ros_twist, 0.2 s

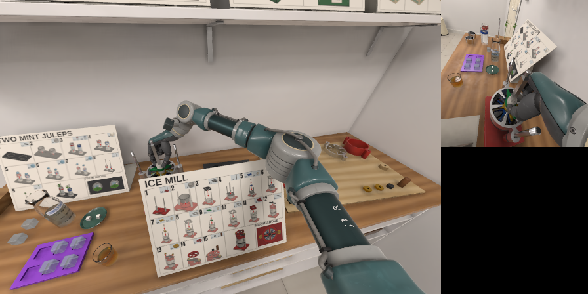R 523 248 193, -35 11 -93, 21 98 4, 10, tips 15 30 124, 15 63 125, 7 45 62, -10 43 56, -22 42 50. Base. Head 3 37. Camera 141 4 570, 79 4 -61, 5 -100 0

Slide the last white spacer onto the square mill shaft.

twist: {linear: {x: 0.000, y: 0.000, z: 0.000}, angular: {x: 0.00, y: 0.00, z: 0.00}}
gripper: {position: 0.011}
thumb: {thumb_x: -0.003, thumb_y: -0.053, thumb_z: 0.011}
index: {index_x: -0.010, index_y: 0.053, index_z: 0.013}
middle: {middle_x: 0.000, middle_y: 0.000, middle_z: 0.000}
ring: {ring_x: 0.000, ring_y: 0.000, ring_z: 0.000}
little: {little_x: 0.000, little_y: 0.000, little_z: 0.000}
cmd_vel: {linear: {x: 0.000, y: 0.000}, angular: {z: 0.00}}
head: {pan: 0.00, tilt: 0.00}
